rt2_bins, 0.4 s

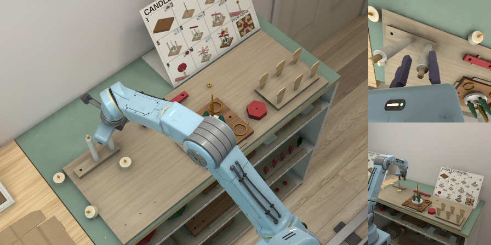R 689 151 129, 30 16 -94, 49 -87 1, 39. Base. Camera -111 452 1400, 44 -32 -84, -65 -76 -5

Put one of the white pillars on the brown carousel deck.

0 128 128 128 128 128 128 255 128 128 128
